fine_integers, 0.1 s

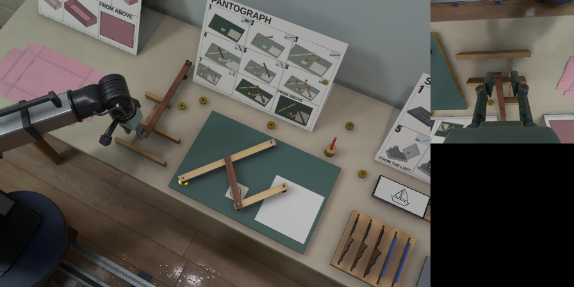R 481 466 86, 0 0 -100, -100 0 0, 34. Base. Camera 997 123 1239, -23 33 -92, 88 47 -5
48052,46589,8578,-22264,22159,13,3383,0,0,0

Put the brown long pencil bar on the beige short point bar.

48131,48019,8678,-22254,22170,24,3383,0,0,0
